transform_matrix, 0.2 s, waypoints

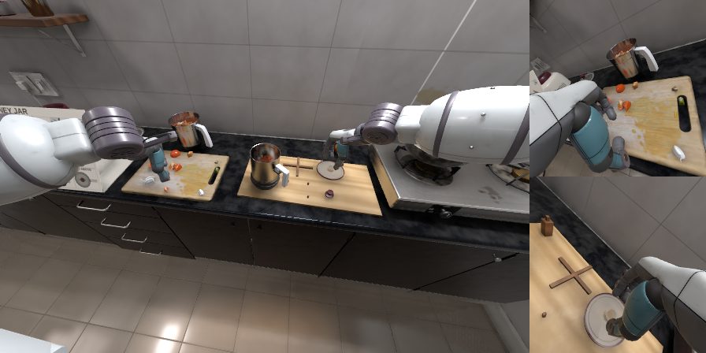R 784 -164 75, 0 0 -100, 94 35 0, 46, tips 21 25 153, 34 91 154, 9 91 155. L 571 418 121, 1 -1 -100, -79 -61 0, 21, tips 24 -29 133, 25 -87 135, 8 -54 93. Base. Head 10 47. Camera 213 14 546, 67 12 -73, 17 -99 0
right matrix: -0.348 0.938 -0.004 0.784 0.938 0.348 0.003 -0.164 0.005 -0.003 -1.000 0.075; gripper: 0.046; thumb: 0.021 0.025 0.153; index: 0.034 0.091 0.154; middle: 0.009 0.091 0.155
left matrix: 0.607 -0.795 0.008 0.571 -0.795 -0.607 -0.012 0.418 0.014 0.001 -1.000 0.121; gripper: 0.021; thumb: 0.024 -0.029 0.133; index: 0.025 -0.087 0.135; middle: 0.008 -0.054 0.093
base: 0.000 0.000 0.000
head: 0.173 0.818

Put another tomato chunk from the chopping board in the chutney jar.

right matrix: -0.348 0.938 -0.005 0.784 0.938 0.348 0.002 -0.164 0.004 -0.004 -1.000 0.075
left matrix: 0.673 -0.740 0.005 0.560 -0.740 -0.673 -0.002 0.454 0.005 -0.003 -1.000 0.083; gripper: 0.022; thumb: 0.024 -0.028 0.133
head: 0.166 0.804
